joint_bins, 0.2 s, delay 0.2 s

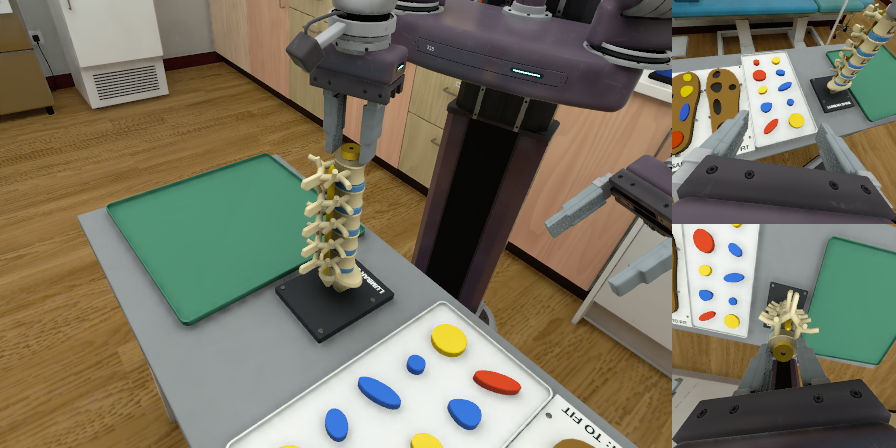R joints -19 31 17 89 1 43 -168, 470 -47 277, -1 0 -100, 11 -99 0, 36. L joints 37 1 76 90 95 47 13, 401 243 216, 60 -46 -65, -64 -77 -5, 94. Torso joints 818. Base. Camera 876 191 532, -66 -41 -63, -57 82 6

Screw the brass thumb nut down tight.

128 127 129 130 128 125 132 52 128 128 128 128 128 128 128 255 128 128 128 128
